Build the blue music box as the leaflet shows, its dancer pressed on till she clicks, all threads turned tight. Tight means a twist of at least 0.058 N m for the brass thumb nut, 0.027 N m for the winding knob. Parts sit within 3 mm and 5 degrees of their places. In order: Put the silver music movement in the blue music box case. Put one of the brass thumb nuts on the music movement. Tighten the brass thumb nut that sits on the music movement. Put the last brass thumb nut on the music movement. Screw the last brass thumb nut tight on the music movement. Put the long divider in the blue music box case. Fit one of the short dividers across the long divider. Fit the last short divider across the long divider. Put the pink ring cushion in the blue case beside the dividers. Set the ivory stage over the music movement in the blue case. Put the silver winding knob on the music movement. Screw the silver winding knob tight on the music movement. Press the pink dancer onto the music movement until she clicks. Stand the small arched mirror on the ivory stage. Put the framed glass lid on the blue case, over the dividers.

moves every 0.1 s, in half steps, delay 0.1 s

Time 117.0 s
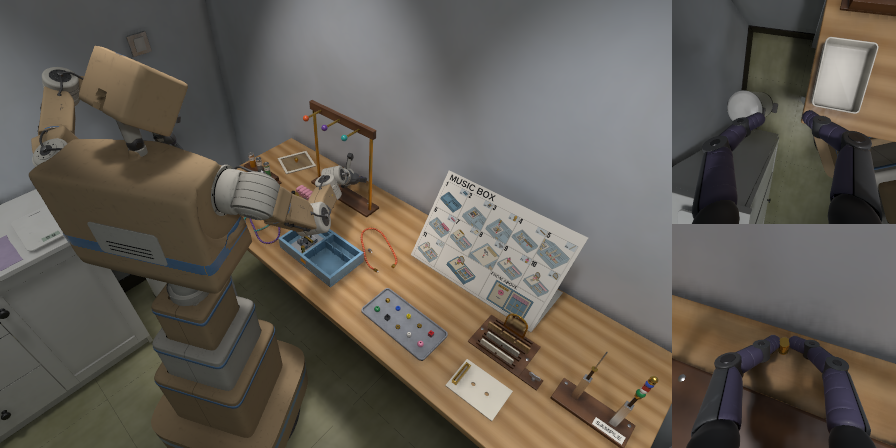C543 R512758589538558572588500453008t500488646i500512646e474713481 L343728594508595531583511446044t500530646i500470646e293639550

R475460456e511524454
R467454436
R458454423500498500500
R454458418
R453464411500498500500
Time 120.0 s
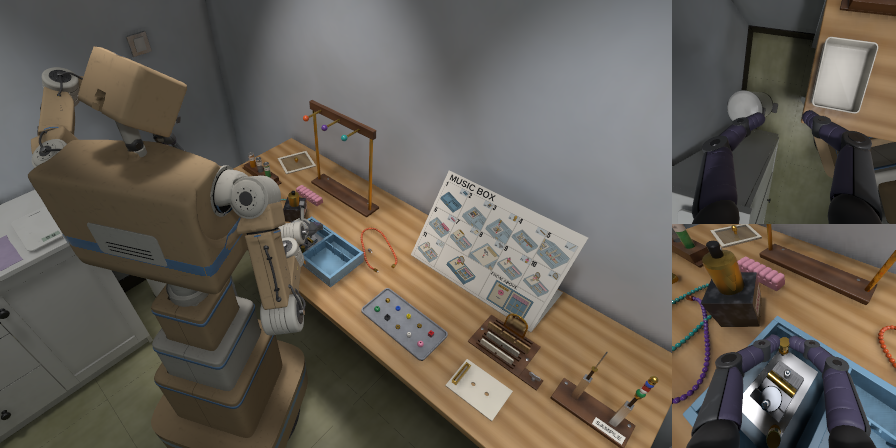C543 R470752518516559579598501480008t500488646i500513646e459719403 L342728594508595531583511446044t500530646i500470646e293639551

hold
hold
R500502497503500500500
R499506498
R497506497503500500500
R497504497503500500500
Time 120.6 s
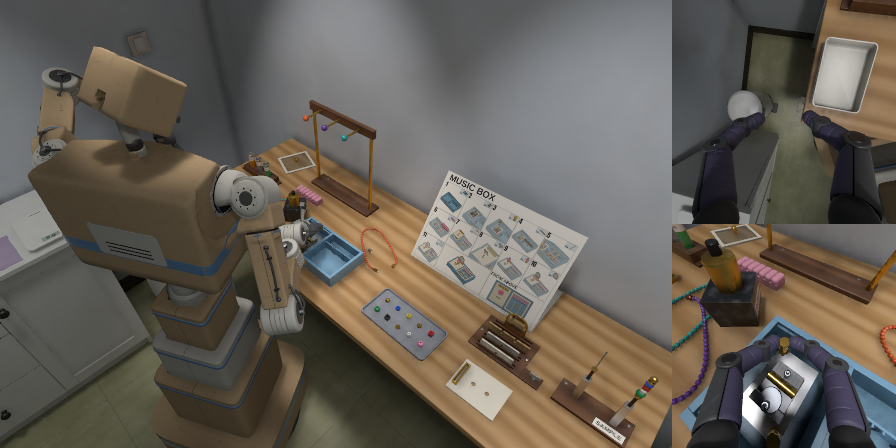C543 R470753518516558580598501480008t500488646i500513646e459719403 L342728594508595531583511446044t500530646i500470646e293639551

R500504497
R500506497
R500504497
R499504498
R499504498
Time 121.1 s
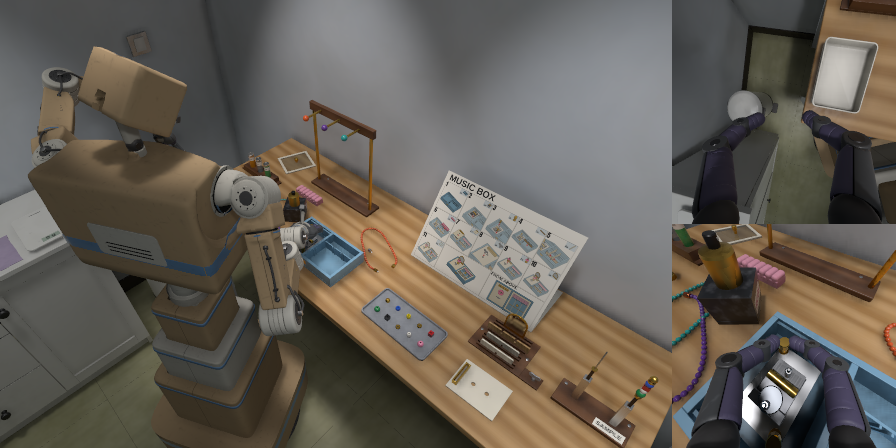C543 R469755518516557581598501480008t500488646i500513646e458719403 L342728594508595531583511446044t500530646i500470646e293639551

R499504498
R500504497
R500504497
hold
hold
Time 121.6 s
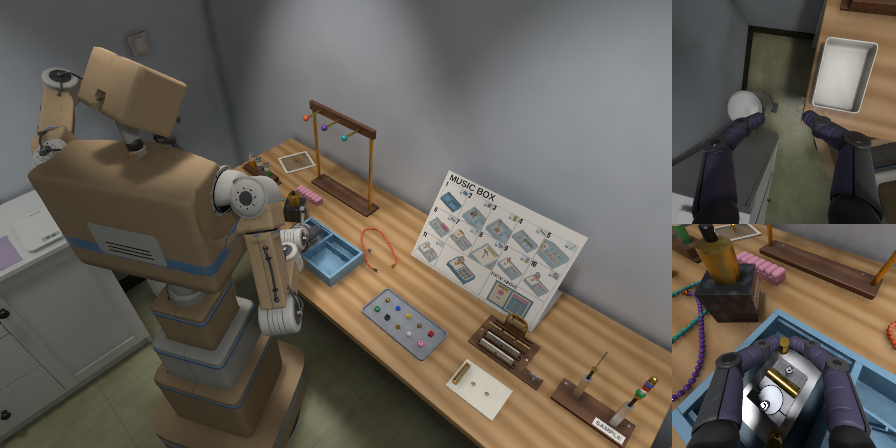C543 R469757518515557581598501480008t500488646i500512646e458719403 L342728594508595531583511446044t500530646i500470646e293639551

hold
hold
hold
Rt500507497i500490496
Rt500501500i500499500
Rt500498500i500502500
Rt500497500i500503500
hold
R500498500
Rt500498500
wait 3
R500490497
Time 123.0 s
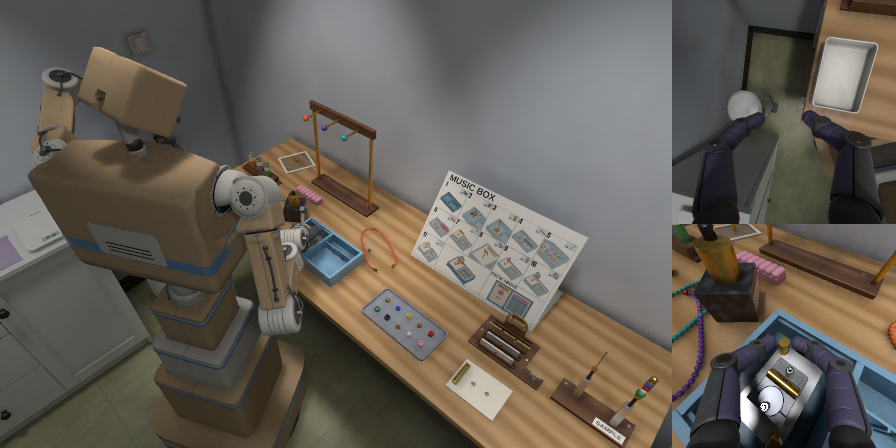C543 R469757518516557581598501480016t500483646i500516647e458719403 L342728594508595531583511446044t500530646i500470646e293639551

R500476497
R500464497499488490500
R502456499497466471500
R503454500492444454500
R503458500491428444500
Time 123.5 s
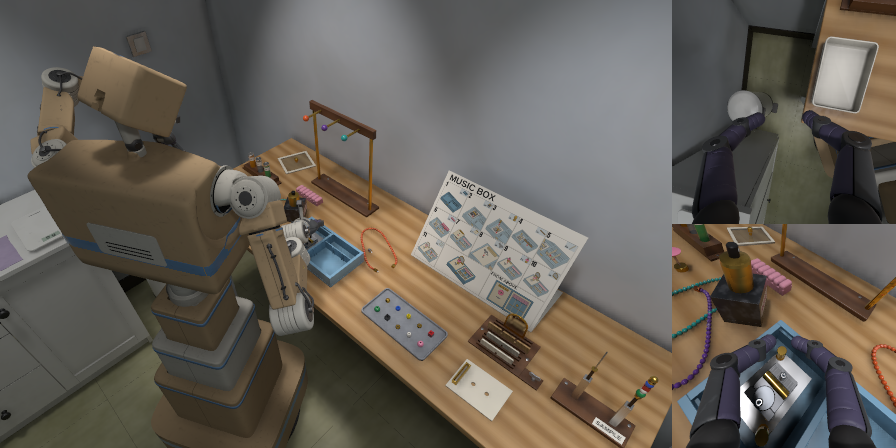C543 R469749518510557582599487497017t500483646i500516647e465717402 L342728594508595531583511446044t500530646i500470646e293639551

R503468500492414438500
R502482499492410441500
R503490500493408443500
R503494500497408444500
R502496499500408445500
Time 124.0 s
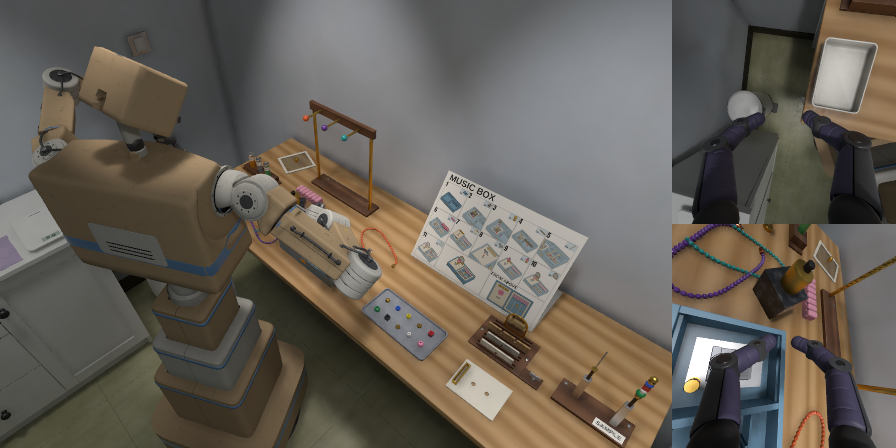C543 R469743519480564574552443564017t500483646i500516647e504695414 L343728594508595531583511446044t500530646i500470646e293639551

R502496499501406446500
R503496500503406445500
R501498502507406447500
R498498501510406447500
R497498503511404448500
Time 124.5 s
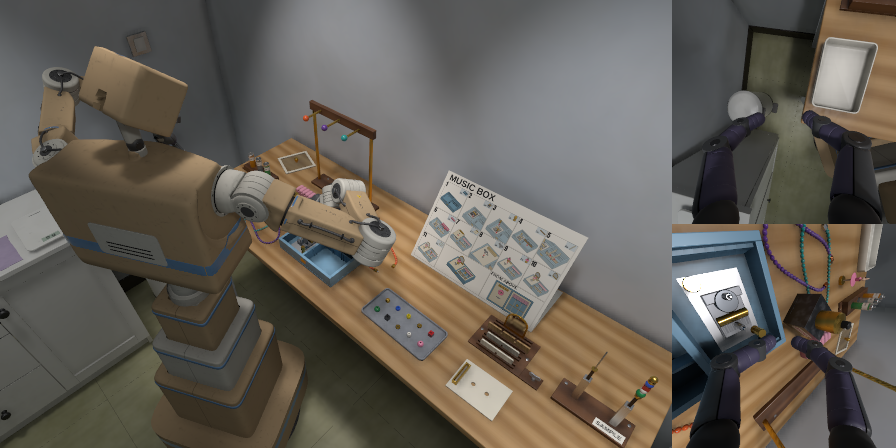C543 R470744519462578550458437565017t500483646i500516647e514686431 L343728594508595531583511446044t500530646i500470646e293639551

R497500503512406450500e505496583
R496500501514406449500e509470582
R498500501515406450500e508458580
R498500501513404454500e504458575
R498502501512402456500e500454577
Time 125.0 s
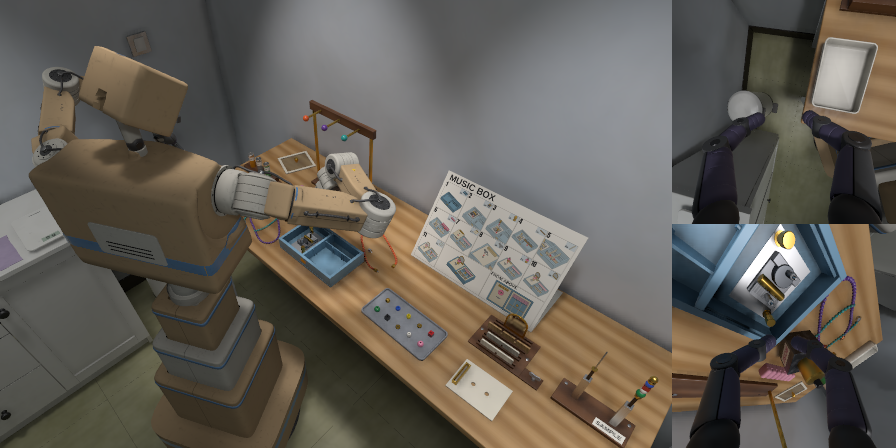C543 R469745519467590528406467494017t500483646i500516647e516682450 L343728594508595531583511446044t500530646i500470646e293639551

R497502503513402457500e496448575
R496504501510400460500e490446574
R497506500507398462500e484442574
R497506500505398466500e479444571
R499506498502396469500e474450567
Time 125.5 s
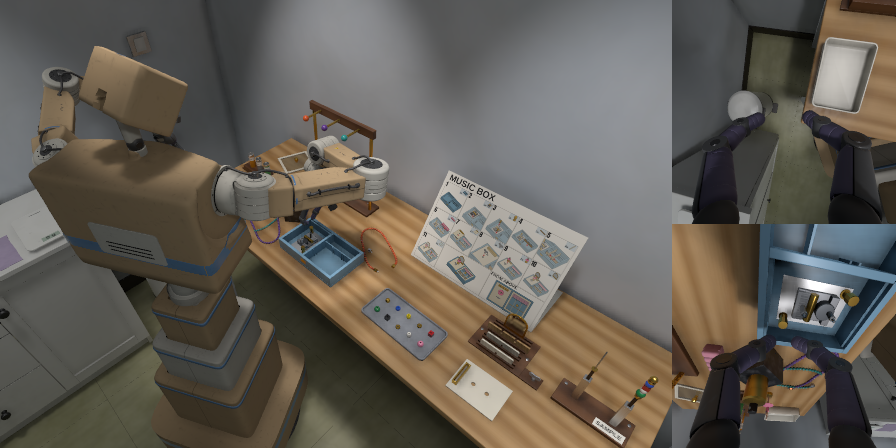C543 R469747519483598513446502416017t500483646i500516647e515669469 L343728594508595531583511446044t500530646i500470646e293639551

R499506498498398473500e468462564
R497506500496394477500e464464563
R497506500494394481500
R499506498495394485500
R499506496498394491500
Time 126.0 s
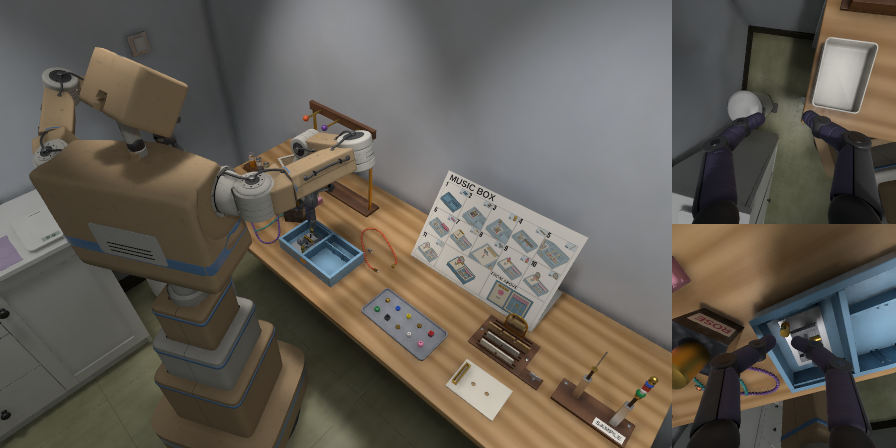C543 R470750519498600502540502408017t500483646i500516647e507658484 L343728594508595531583511446044t500530646i500470646e293639550

R499506498500398497500e489490512
R499506498500408500500
R499502498500426500500
R500500497500446500500
R500498497500462500500
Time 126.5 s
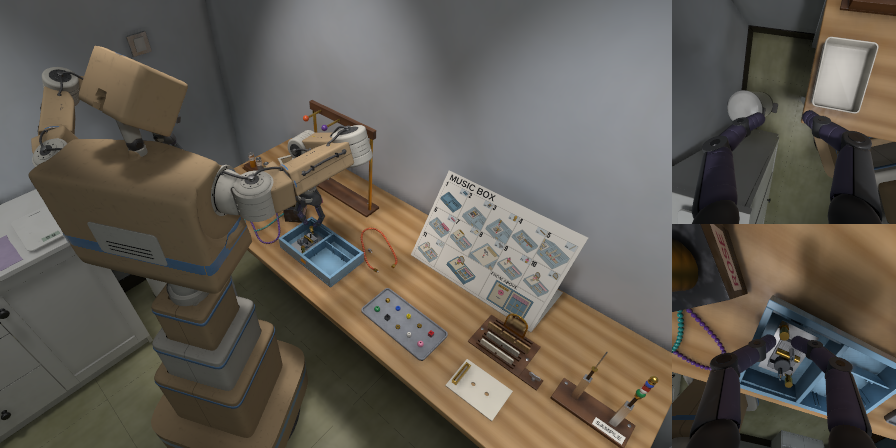C543 R470752519500600500594500467017t500483646i500516647e504656488 L343728594508595531583511446044t500530646i500470646e293639551

R500498497500478500500
R499498498500490500500
hold
hold
hold
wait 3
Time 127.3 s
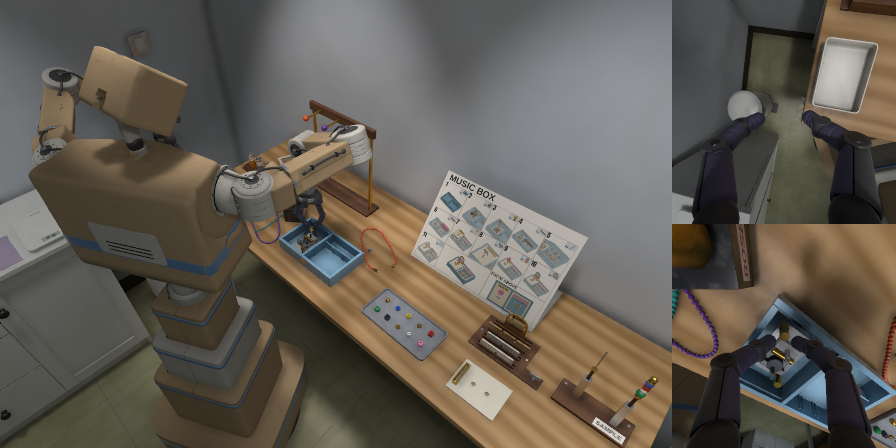C543 R470752519500600500598500481017t500483646i500516647e504656488 L343728594508595531583511446044t500530646i500470646e293639551

Rt500506500i500495500
hold
Rt500505500i500495500
Rt500505498i500492497
Rt500501500i500499500
Ri500500501
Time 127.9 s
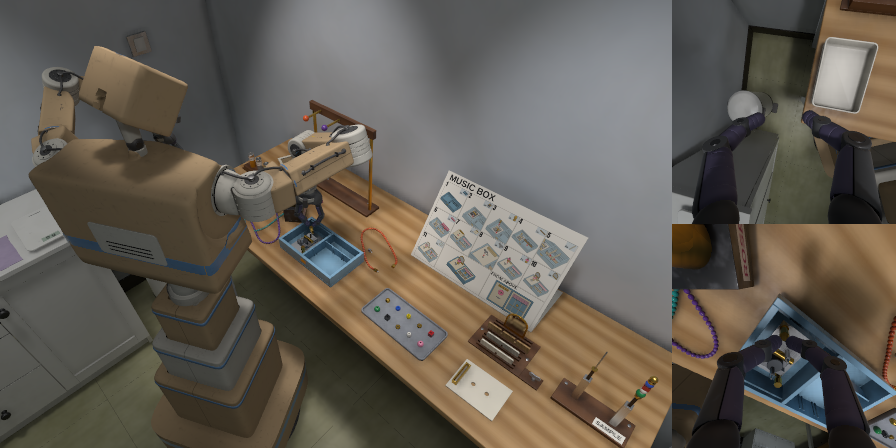C543 R470752519500600500598500481001t500490645i500508645e504656488 L343728594508595531583511446044t500530646i500470646e293639551

R499502498i500502501
R500510500503498500500
R500514500503500500500
R502512499500506500500
R499508498500532500500
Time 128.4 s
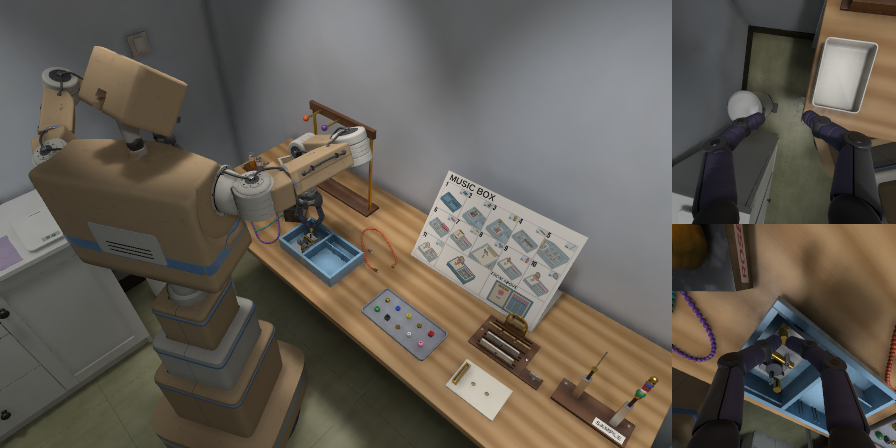C543 R470754520500600501598500481003t500489646i500509645e504657488 L343728594508595531583511446044t500530646i500470646e293639551

R497508497500576500500i500501502
R497508497500606500500t500504498i500499500
R497508497500618500500t500506497i500495498
R497508497500622500500e498514501
R497506497501620502500t500505498i500493498e498510501
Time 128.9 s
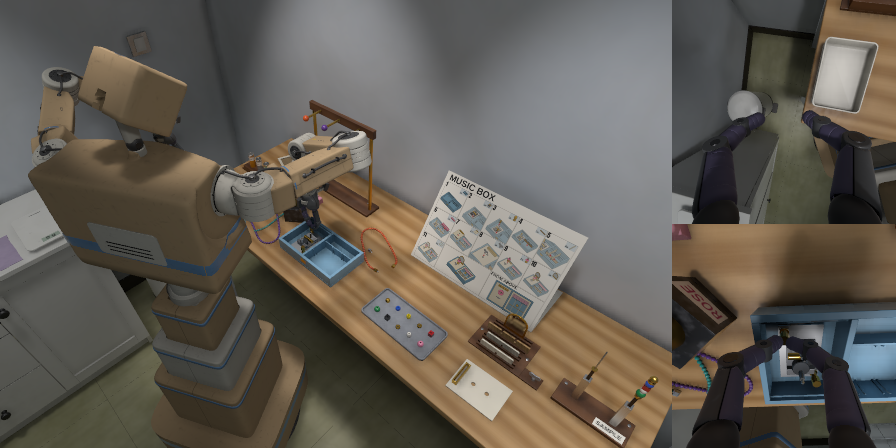C543 R470754520501600500555500417002t500491645i500510644e504660488 L343728594508595531583511446044t500530646i500470646e293639551

R497506497501622502500t500505498i500492498e500504500
R497506497500622503500t500505499i500491498
R497506497498618501500t500505498i500490497e498508501
R496506498500620500500t500505498i500489496
R497506500500620500500t500506497i500488495e494498508
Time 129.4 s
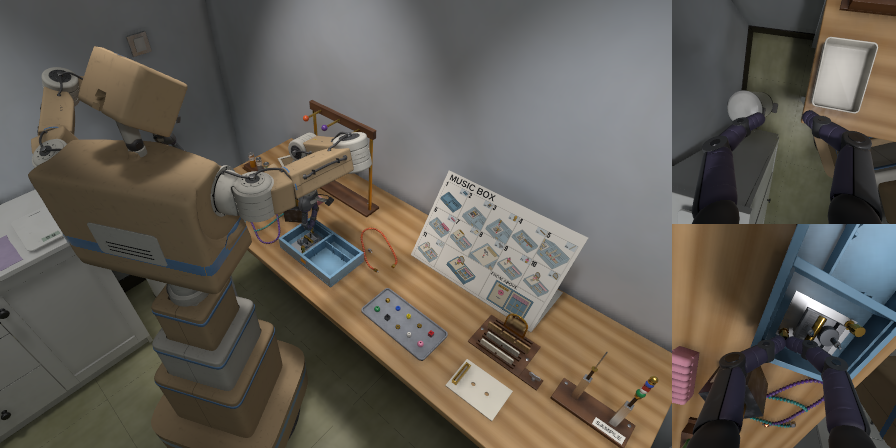C543 R470754519501600500450500413000t500494644i500509644e505661488 L343728594508595531583511446044t500530646i500470646e293639551

R497506500500620500500t500507497i500487495
R497506500500622500500t500508496i500485494
R497506500501620502500t500509496i500484494e498506501
R498506501501620502500t500510496i500483493e498498501
R500506500500620500500t500511495i500483492
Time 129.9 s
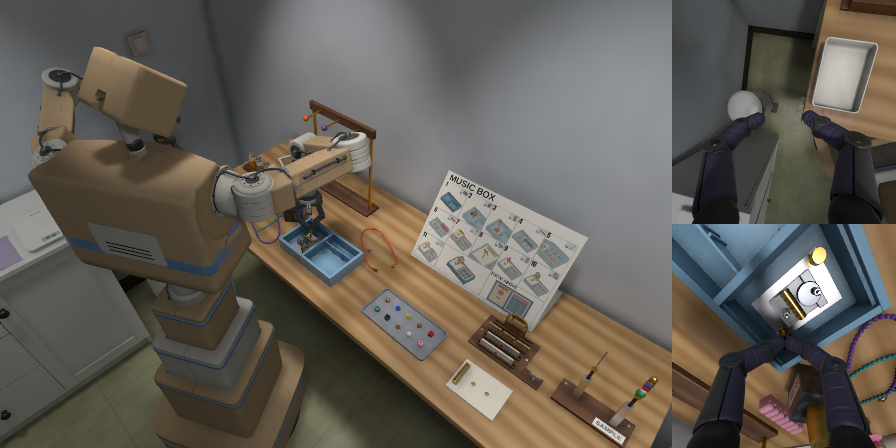C543 R470754519500600499400500505000t500493644i500508645e504661488 L342728594508595531583511446044t500530646i500470646e293639551

R500506500500622500500t500512494i500482491
R500506500500620500500t500511495i500483492e500504500
R500506500500622500500t500510495i500485493e500500500
R502506499500618500500t500509496i500486494
R500506497501620502500t500508496i500488494e503514495
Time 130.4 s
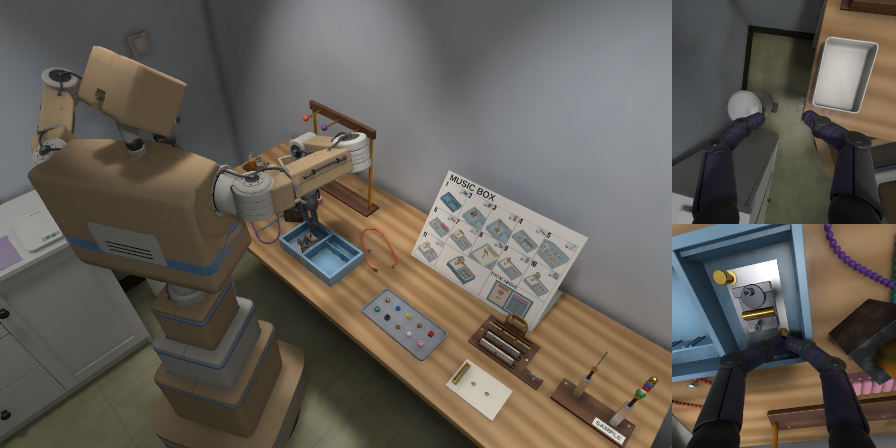C543 R469754520500600499459501591000t500493644i500508645e504661488 L342728594508595531583511446044t500530646i500470646e293639551

R500506497502622499500t500508497i500489495
R500500497500592500500t500507497
R500490497500548500500e502494499
R499486496500488500500i500490496e498474504
R497486497500428500500t500506497i500491496e497470505
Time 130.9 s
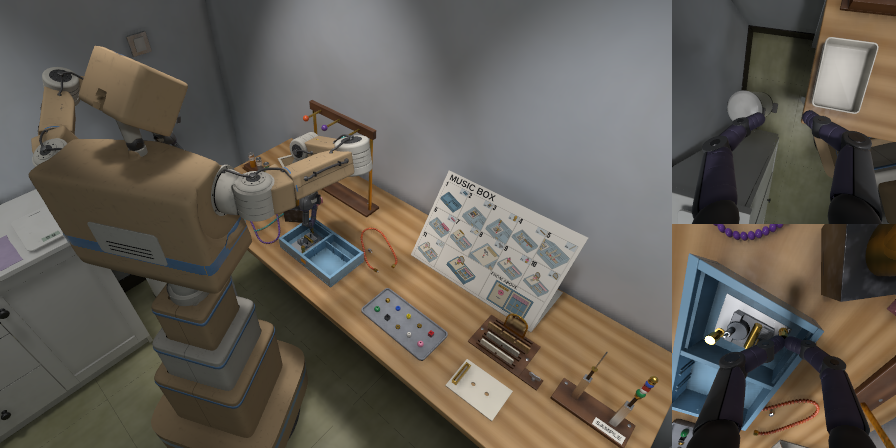C543 R470753520499600500531500595000t500493645i500508645e505663487 L343728594508595531583511446044t500530646i500470646e293639551

R497490497501392502500t500505498i500492497e497480505
R497494497500384500500t500495502i500504502e494484505
R500496497500380500500
R500498500500380500500
R500498497500382500500i500501501
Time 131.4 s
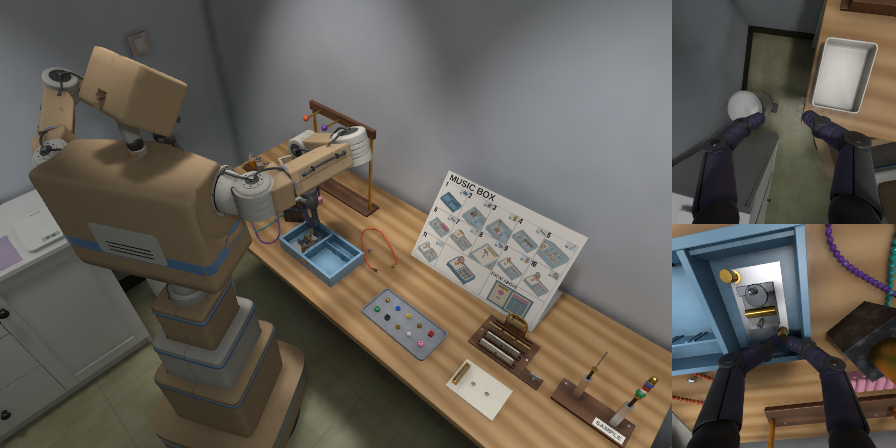C543 R469752519499600499437500578002t500490646i500509646e504657488 L343728594508595531583511446044t500530646i500470646e293639550

R500498497500384500500
R499498498500384500500
R499498498500382500500
R499496496500380500500
R500496497500382500500e495484507
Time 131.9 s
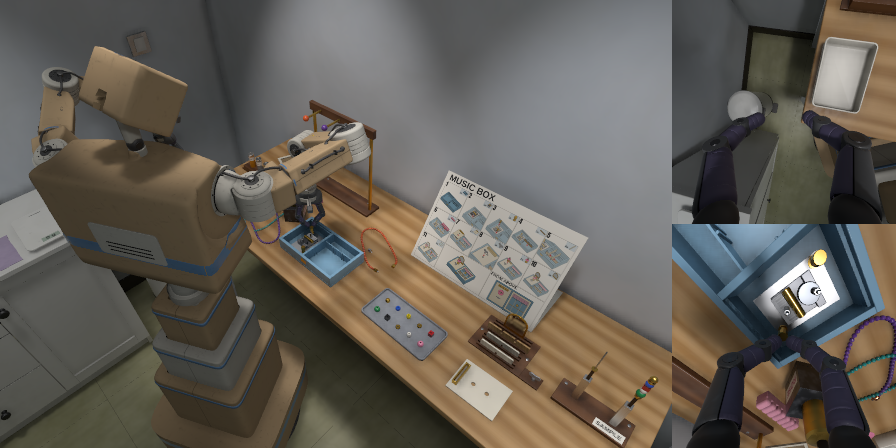C543 R470752519500600499402500480004t500489646i500510647e503655489 L343728594508595531583511446044t500530646i500470646e293639550

R500498497500380500500
R500498497500382500500
R499498498501380502500e494484505
R500498497501382502500
R499496498502382499500e497500503
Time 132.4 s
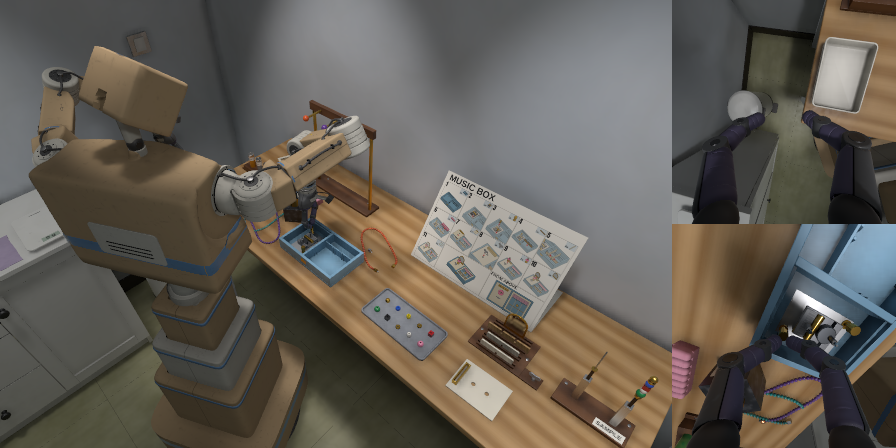C543 R470752519500600500473500404004t500489646i500510647e502651490 L343728594508595531583511446044t500530646i500470646e293639550

R500498497502380499500
R500498497500382500500
R500496500500382500500e498502501
R500498500500380500500
R500498497500382500500
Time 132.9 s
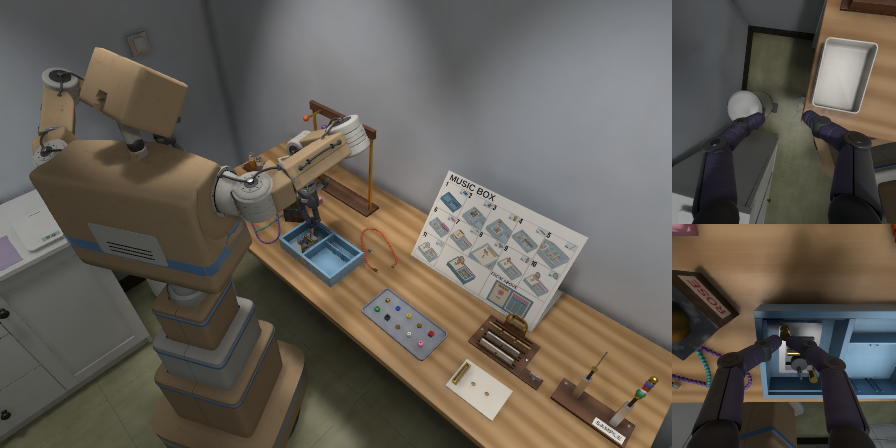C543 R470752520501600500574500433004t500489646i500510647e502651490 L343728594508595531583511446044t500530646i500470646e293639550

R500496497500382500500e498502501
R500496497500380500500
R499498498500382500500
R499498498500380500500
R499498498500406500500
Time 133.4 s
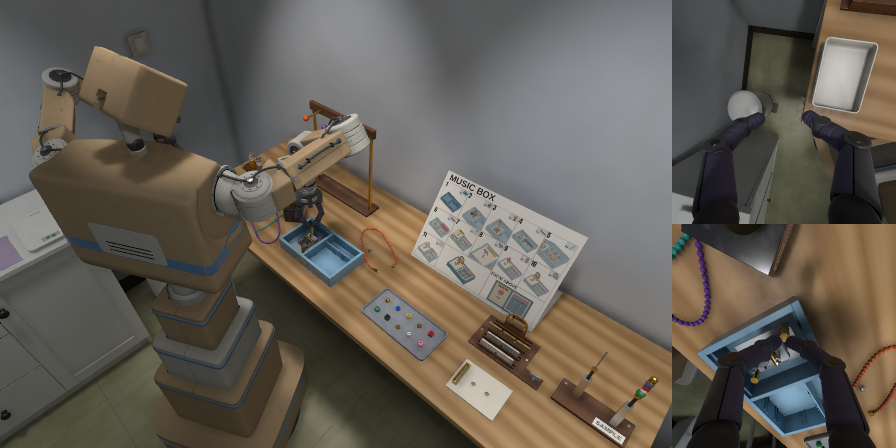C543 R470752519500600500594500535004t500489646i500510647e502650490 L343728594508595531583511446044t500530646i500470646e293639550

R500498497500454500500
hold
hold
hold
R499506498
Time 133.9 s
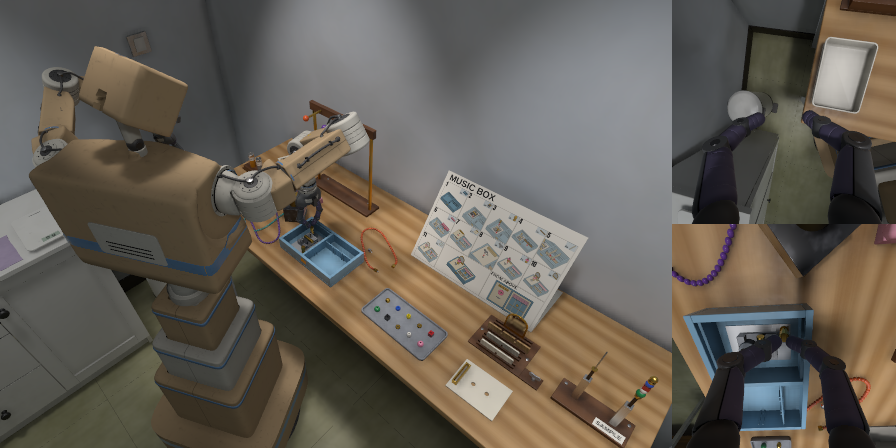C543 R470752520500600500578500562004t500489646i500510647e502649490 L343728594508595531583511446044t500530646i500470646e293639550

R500512497
R500512497500504500500
R500510497500514500500
R499508496498552501500
R499508496500592503500t500501500i500502501
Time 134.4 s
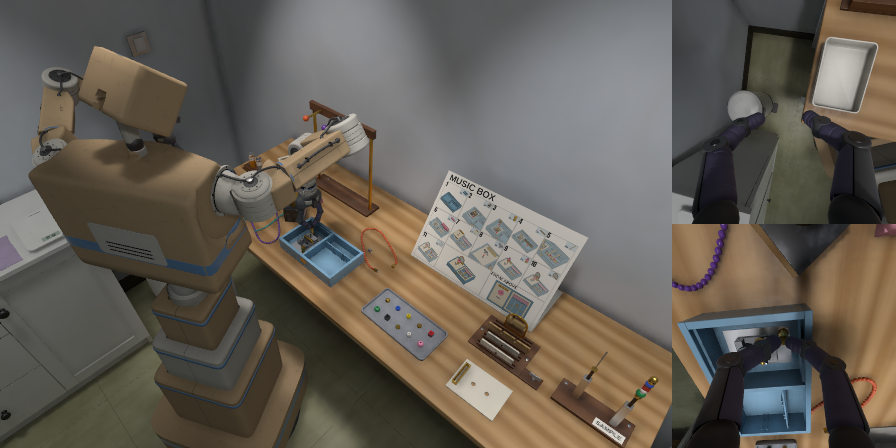C543 R470754520500600500584500554003t500489646i500509646e501650491 L342728594508595531583511446044t500530646i500470646e293639550

R499508496500612500500
R499508496500620500500
R499508496500622500500i500501502
R499506496500620500500
R499506496500620500500e502516499
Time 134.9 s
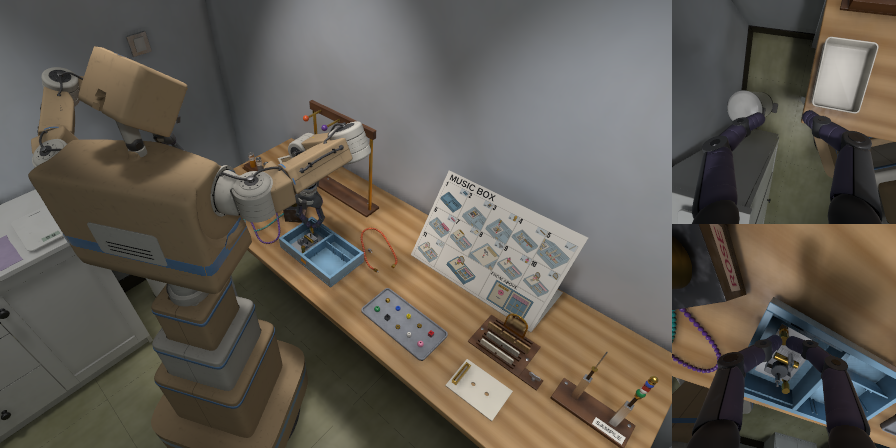C543 R470754520501600501590500456003t500490646i500510645e503655489 L342728594508595531583511446044t500530646i500470646e293639551

R497508497501620502500i500501503
R497508497501618502500
R497508497500618503500
R497508497498620501500e500516500
R496508498500620500500e498516501
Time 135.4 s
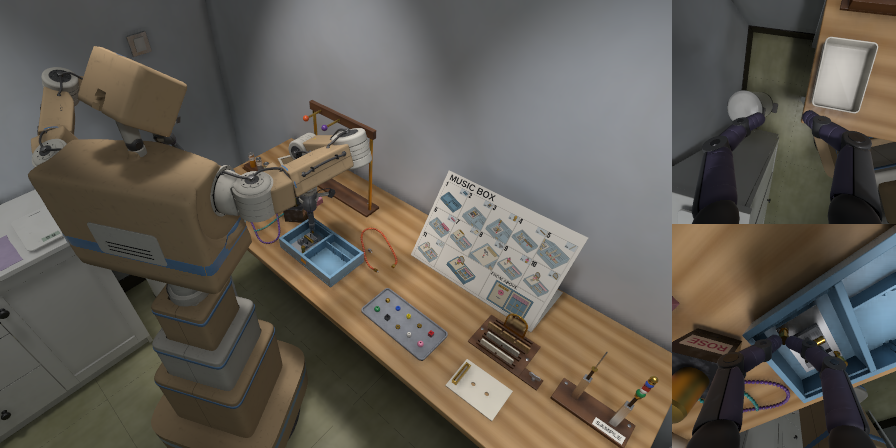C543 R470754519500600500503500400003t500489646i500509646e504658488 L342728594508595531583511446044t500530646i500470646e293639551

R496508498500620500500i500502503e498518501
R496508498500620500500e498516501
R497508500502618499500i500503503
R498508501502620499500e498506501
R500508500501618502500i500504503e498502501
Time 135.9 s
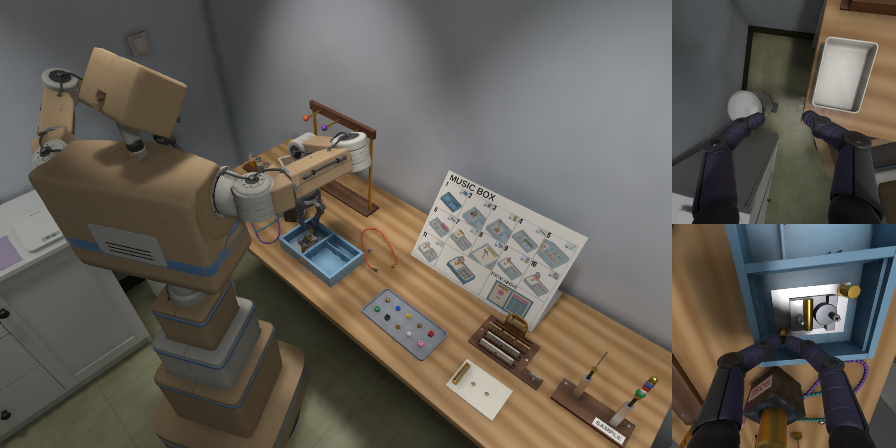C543 R470754519501600499413500451002t500489646i500508646e504661488 L342728594508595531583511446044t500530646i500470646e293639551

R500508500500586500500i500505502
hold
R500508500502508499500
Rt500501499i500506503
hold
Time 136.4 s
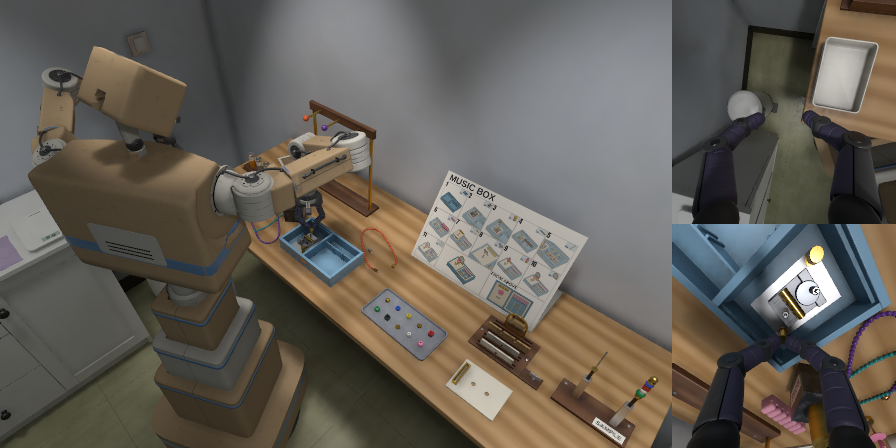C543 R470754519501600499400501497002t500489646i500508646e504661488 L342728594508595531583511446044t500530646i500470646e293639551

R500498497500500500500
Ri500507504
Rt500501500i500504502
Ri500498498
Ri500496497
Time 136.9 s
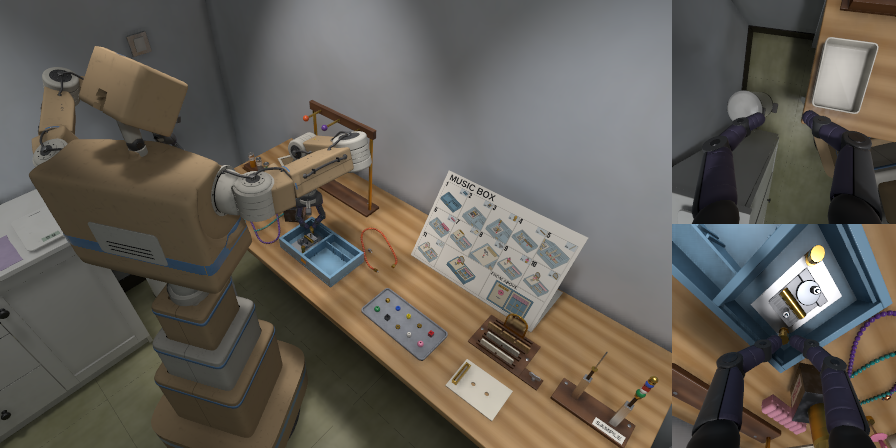C543 R470754519501600499400501497008t500490645i500514649e504661488 L343728594508595531583511446044t500530646i500470646e293639551

R499498498500502500500
R499502498501518502500
R500506497503540500500i500499500
R499506496503572500500
R499504496500600500500t500500501e498500501
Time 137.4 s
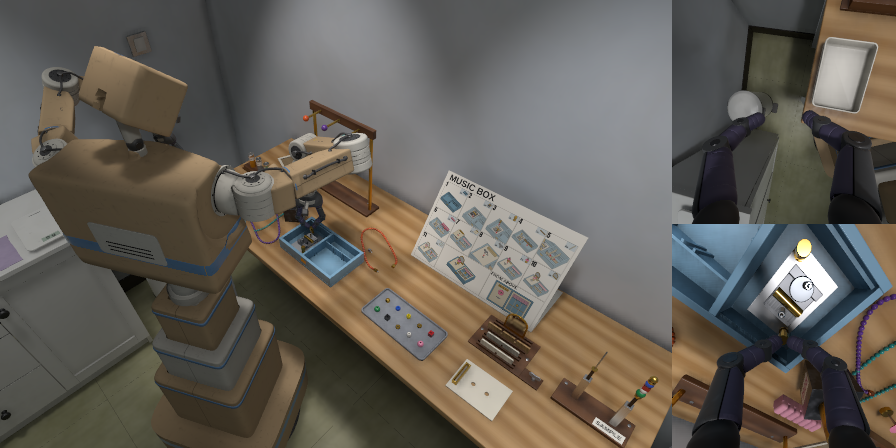C543 R470754519501600500402500518004t500490645i500511647e505661487 L342728594508595531583511446044t500530646i500470646e293639551

R499504496498614501500i500498500
R500504497500618500500e498508501
R500504497500618500500e495500507
R499504496500618500500e495498507
R499504496500618500500t500499501
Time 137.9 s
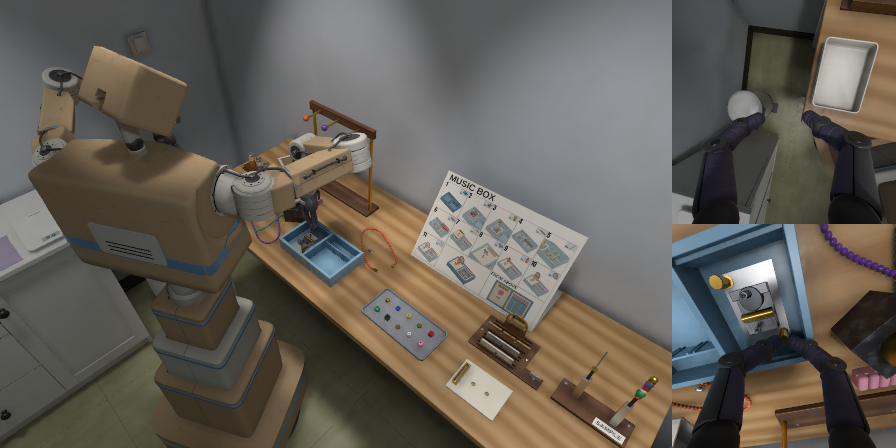C543 R470754519501600500466500594004t500490646i500511647e505661488 L342728594508595531583511446044t500530646i500470646e293639551

R500504497501610502500i500497499
R500494497501572502500e500500500
R499486496500520500500
R499486496500456500500t500499501i500497499
R499490498500408500500t500499500i500499500
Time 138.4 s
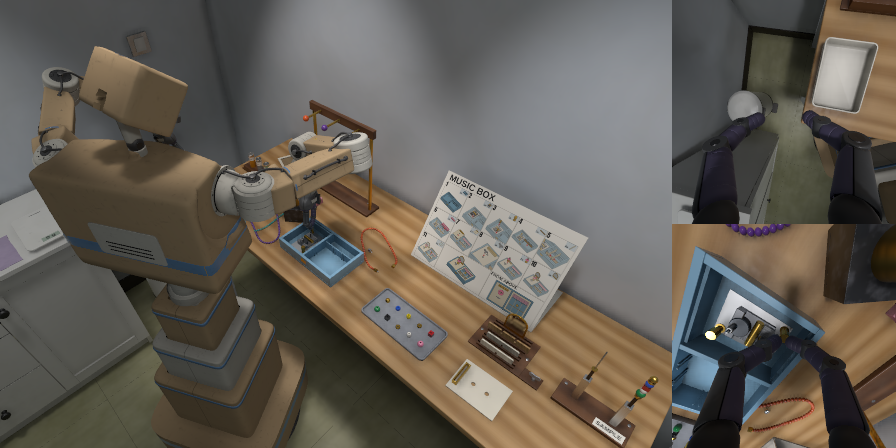C543 R470753519501600500523500597003t500489647i500509646e505661487 L343728594508595531583511446044t500530646i500470646e293639550

R499494498500386500500t500500499i500501500
R500496497500384500500
R500498497500380500500e495486507
R499498498500380500500
R500496497500380500500
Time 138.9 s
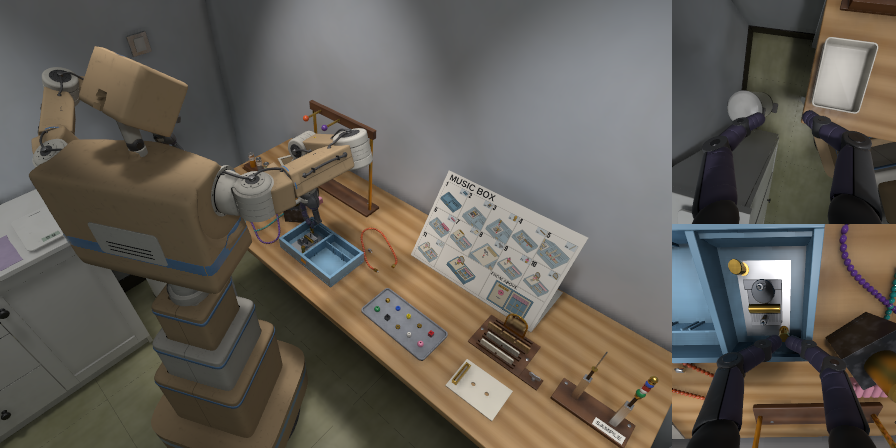C543 R470752519500600500427500568003t500489646i500509646e505658487 L343728594508595531583511446044t500530646i500470646e293639550

R499498496500382500500
R500498497500382500500
R500498497500382500500
R499496498500380500500
R499498498502378499500
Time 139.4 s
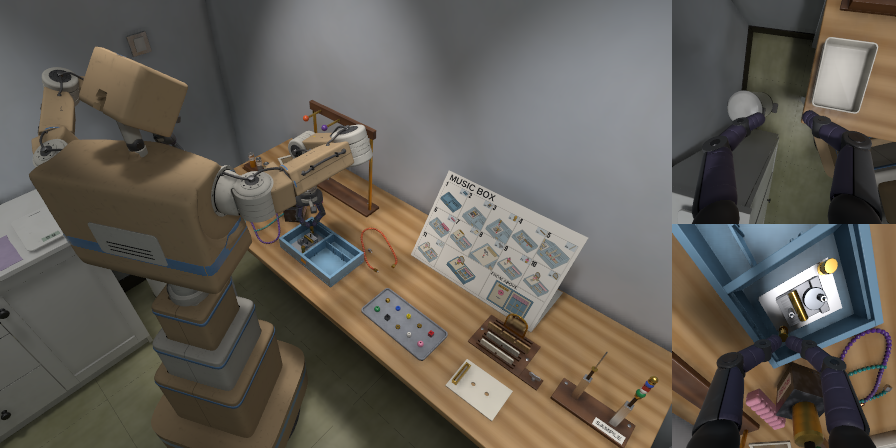C543 R470752519500600500406500466003t500489646i500510646e504656488 L343728594508595531583511446044t500530646i500470646e293639550

R500498497502382499500e497484505
R500496497500382500500
R500496497500382500500
R499498498500380500500
R500498497500378500500e489486509
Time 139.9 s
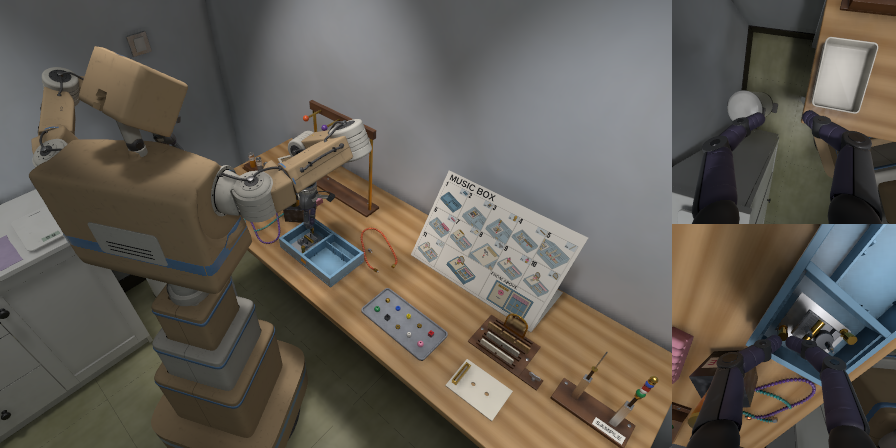C543 R470752519500600500488500401003t500489646i500510646e503653489 L343728594508595531583511446044t500530646i500470646e293639550

R502498499500384500500
R500498500500382500500e500498503
R499498498500380500500
R500498497500382500500
R499498498500380500500
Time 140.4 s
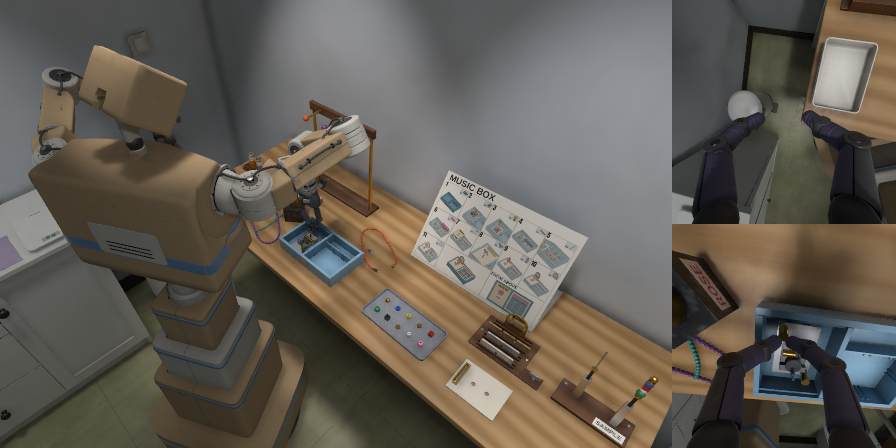C543 R470752519500600500583500444003t500489646i500510646e502651490 L343728594508595531583511446044t500530646i500470646e293638551

R500496497500382500500e498506501
R499496498501380502500
R500498497501380502500
R500498497500388500500
R499496498500428500500
